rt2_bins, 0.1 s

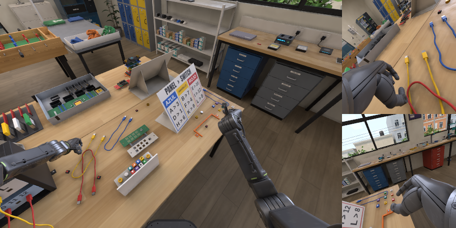R 620 -297 224, 81 16 -57, 19 -98 0, 12, tips 13 22 104, 13 56 105, 6 36 62, -8 34 55, -18 33 50. L 497 510 37, 2 -7 -100, -94 -35 0, 11, tips 14 -22 90, 15 -56 92, 6 -37 62, -8 -34 56, -18 -33 50. Base. Head 0 48. Camera 132 2 743, 67 0 -75, 0 -100 0

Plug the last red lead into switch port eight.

0 128 128 128 128 128 128 219 128 128 128 128 128 128 128 128 128 128 128 128 128 128 128 129 124 124 128 128 117 219 128 128 128 128 128 128 128 128 128 128 128 128 128 128 128 128 128 128 128 128
